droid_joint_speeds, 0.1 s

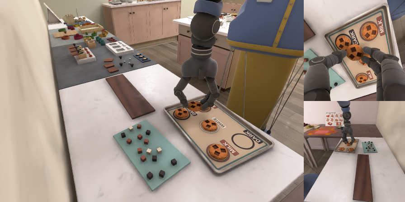R joints 106 27 -113 111 -71 7 44, 697 -74 854, 0 0 -100, -62 79 0, 44, tips 0 -34 176, 15 33 178, -15 32 178. Torso joints 618. Camera 1164 145 1219, -60 -55 -58, -66 75 -5

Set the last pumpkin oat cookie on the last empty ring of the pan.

[-0.05, -0.41, 0.09, -0.22, -0.03, 0.08, 0.08, 0.81, 0.000, 0.000, 0.000, 0.000, 0.000, 0.000, 0.000, 0.000, 0.000, -0.004]
